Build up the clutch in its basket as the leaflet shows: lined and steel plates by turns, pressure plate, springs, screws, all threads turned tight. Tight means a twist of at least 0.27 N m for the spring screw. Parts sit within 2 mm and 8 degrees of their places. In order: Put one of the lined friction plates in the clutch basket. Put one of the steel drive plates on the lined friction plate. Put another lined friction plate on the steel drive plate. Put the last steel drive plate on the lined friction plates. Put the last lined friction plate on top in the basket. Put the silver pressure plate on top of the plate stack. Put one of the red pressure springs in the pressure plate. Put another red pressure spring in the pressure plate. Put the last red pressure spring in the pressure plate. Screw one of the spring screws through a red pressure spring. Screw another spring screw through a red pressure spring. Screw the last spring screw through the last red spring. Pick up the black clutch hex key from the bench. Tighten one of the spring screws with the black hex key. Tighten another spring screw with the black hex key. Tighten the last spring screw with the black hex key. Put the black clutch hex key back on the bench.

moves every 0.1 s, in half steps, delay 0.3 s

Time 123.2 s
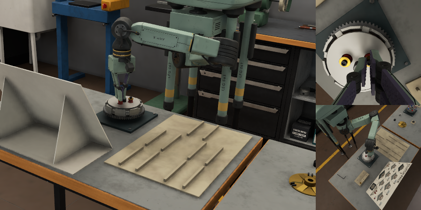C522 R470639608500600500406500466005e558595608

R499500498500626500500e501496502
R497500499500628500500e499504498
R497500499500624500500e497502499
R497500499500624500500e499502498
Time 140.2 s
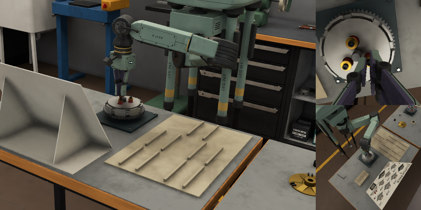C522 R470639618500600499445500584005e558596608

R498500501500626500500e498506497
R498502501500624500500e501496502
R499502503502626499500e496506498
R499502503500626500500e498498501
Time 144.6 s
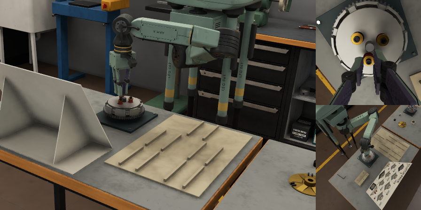C522 R470638618500600500422500438016e559586612

R500500500
hold
hold
hold
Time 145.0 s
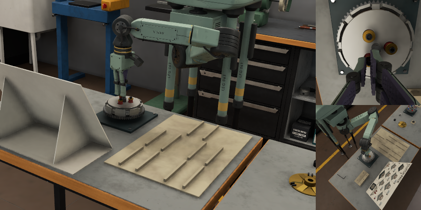C522 R470639619500600500447500415006e559586612

R500500500500550500500
R500500500500600500500
R502500499500624500500e490558476
R502500499500624500500e490550480
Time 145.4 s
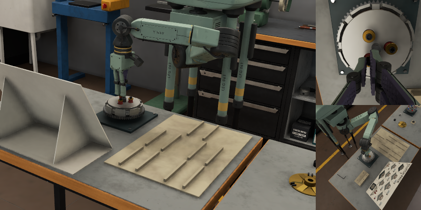C522 R470639619500600500445500416005e559587612

R499500498500626500500e495522491
R499500498500624500500e501496502
R499500498500626500500e500500500
R499500498500626500500e500502500
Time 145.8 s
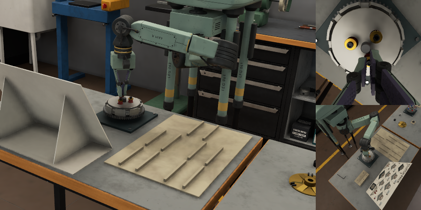C522 R470639618500600500401500487005e558596608

R499500498500628500500e499506498
R500500500500628500500e501496502
R498500501500624500500e496504498
R498500501502626499500e500496500
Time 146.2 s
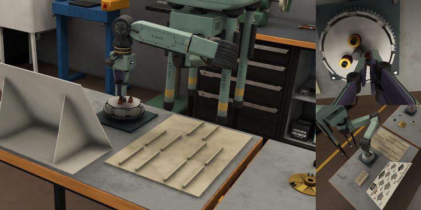C522 R470639618500600500436500577005e558596608

R498500501502626499500e497500499
R498500501500626500500e501496502
R498500501500628500500e498508497
R498500501500628500500e500500500
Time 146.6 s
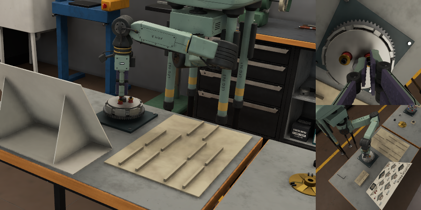C522 R469639618500600500519500598005e557596608

R499500503500626500500e501496502
R501500502500624500500e498498501
R501500502500628500500e497502499
R501500502501628497500e496504498
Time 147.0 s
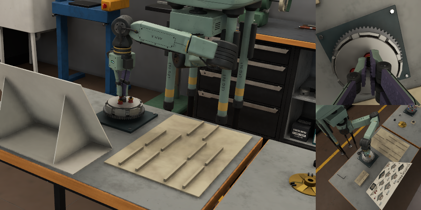C522 R469639618500600500588500547005e557596608

R501500502499626498500e501494502
R501500502500622500500e500500500
R501500502500604500500e498508497
R500500500500582500500e499494503
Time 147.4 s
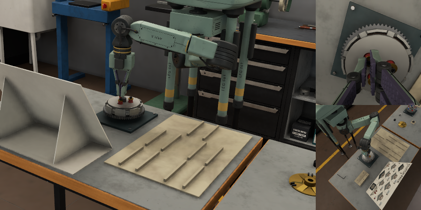C522 R469639619500600500592500460005e557596608

R500500500499556498500
R500500500500534500510e501496502
R500500500500516500500
hold
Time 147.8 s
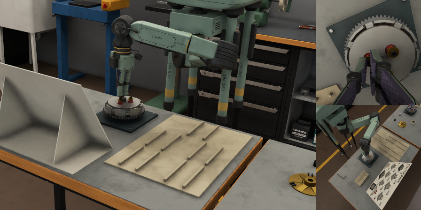C522 R469639619500600500556500417005e557596608

hold
R500500500500492500500
R500494500500452500500
R502490499500406500500
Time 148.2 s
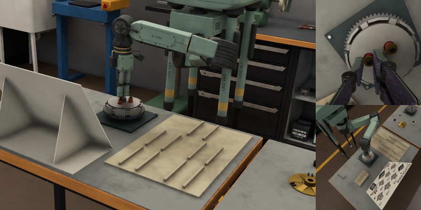C522 R469639619500600500547500412016e557596608

R501492497500382500500
R499496498500378500500e506470513
R499500498500376500500e501480509
R500500500500374500500e501496502
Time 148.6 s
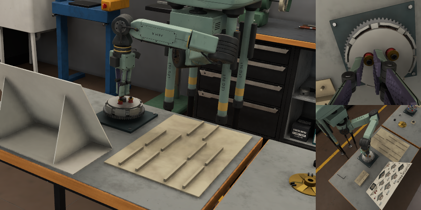C522 R469638619500600500585500448016e559589611

R502500499500376500500e503500501
R500500500501378502500e503500501
R502500499500378500500e502502499
R500500500500376500500e501496502
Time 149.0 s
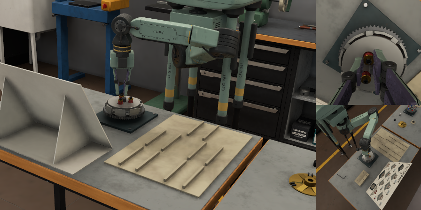C522 R469638618500600500595500533016e559587612

R500500500500376500500e500502500
R502500499500378500500e501498502
R502500499500376500500e503500501
R500500500500376500500e501506497
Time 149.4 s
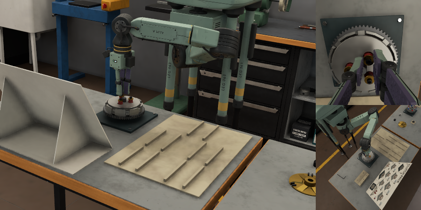C522 R469638618500600500546500589016e559587612

R500500500500378500500e500502500
R500500500500378500500e499504498
R503500501500376500500e500500500
R501500502500374500500e501498502
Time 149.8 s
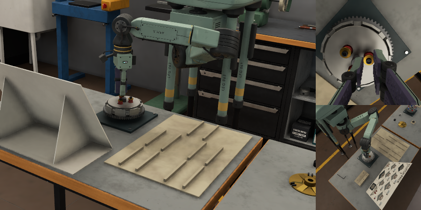C522 R470638618500600500462500592016e559587612

R501500502500376500500e500500500
R500500500500378500500e499496503
R500502500500378500500e499502498
R500504500500378500500e498498501
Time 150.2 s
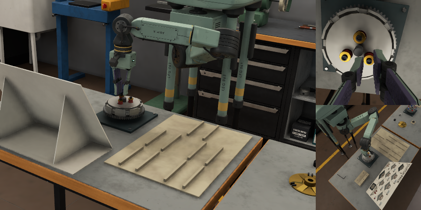C522 R470638618500600500402500519016e559587612

R499506503500376500500e499502498
R499508503500386500484
R498506501500424500500
R500502500500470500500e500492504
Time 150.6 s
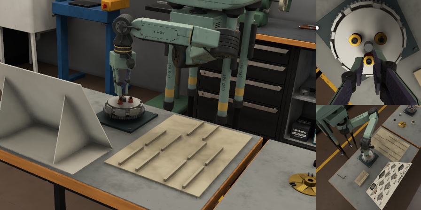C522 R470638618500600500416500447016e560587612

hold
hold
hold
hold
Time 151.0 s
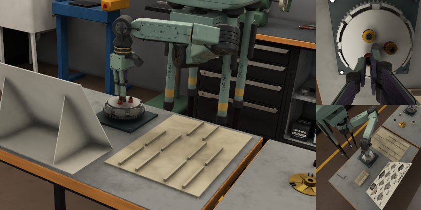C522 R470639619500600500447500415006e560584613

hold
R500500500500550500500
R500500500500598500500
R502500499500622500500e492558475
R500500500500628500500
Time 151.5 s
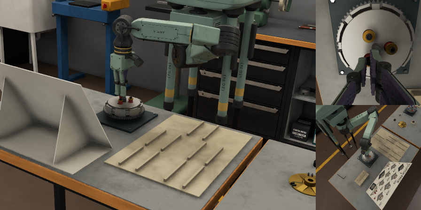C522 R470639619500600500447500415005e560585613

R499500498500624500500e493530488
R499500498500626500500e497514495
R499500498500626500500e501496502
R499500498500628500500
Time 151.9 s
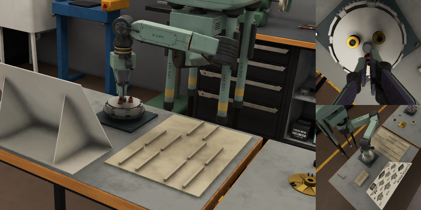C522 R470639618500600500403500476005e558595609

R500500500500628500500e500500500
R500500500502626499500e500498500
R498500501502624499500e501492502
R498500501500626500500e497502499
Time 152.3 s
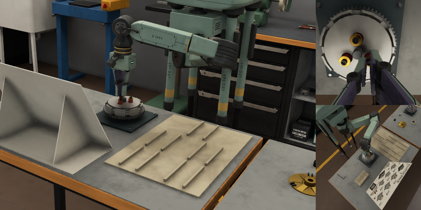C522 R470639618500600500428500570005e558597608

R498500501500626500500e500500500
R498500501500626500500e501496502
R498500501502628499500e499502498
R498500501502626499500e496504498
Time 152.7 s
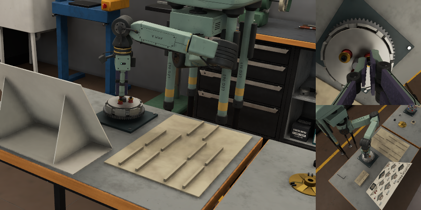C522 R470639618500600500497500600005e558596608

R499500503500626500500e496506498
R501500502500624500500e502492503
R501500502500628500500e497502499
R501500502500628500500e498498501
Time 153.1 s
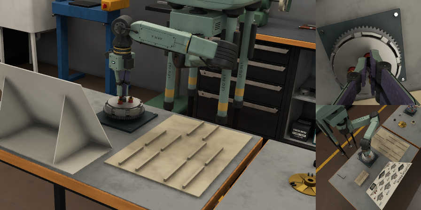C522 R469639618500600500577500564005e557596608

R501500502500628500500e497502499
R501500502500624500500e502492503
R501500502499602498500
R500500500499580498500
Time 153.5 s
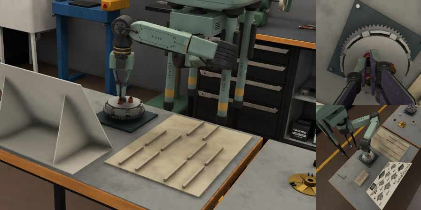C522 R469639618500600500598500482005e557597608

R500500500500556500500
R500500500500534500510
R500500500500516500500
hold
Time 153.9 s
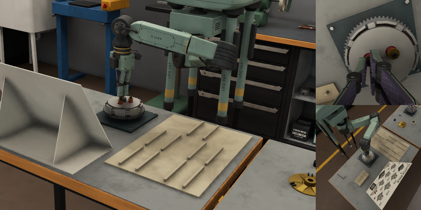C522 R469639619500600500560500420005e557598607

hold
R502500499500490500500
R500494500500450500500e508472509
R500488500500408500500
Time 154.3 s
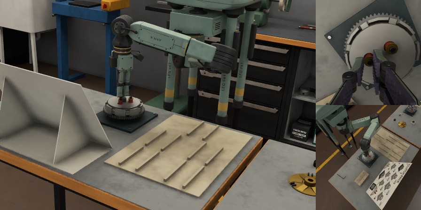C522 R469639619500600500546500411016e556600607

R499490498500384500500
R500496500500376500500
R501500497500378500500e507468515
R501500497498376501500e506480510
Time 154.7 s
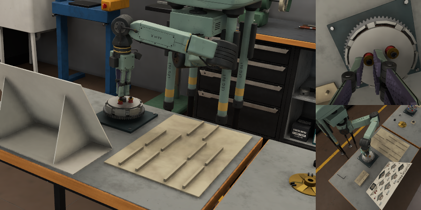C522 R469638619500600500572500431016e557595608

R500500500500376500500e503500501
R500500500500376500500e503498501
R500500500500378500500e503500501
R502500499498376501500e503500501
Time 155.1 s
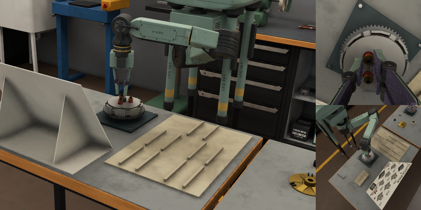C522 R469638618500600500599500511016e559588611

R500500500498378501500e504496502
R500500500500376500500e503504498
R502500499500378500500e503498501
R502500499501376502500e502504499
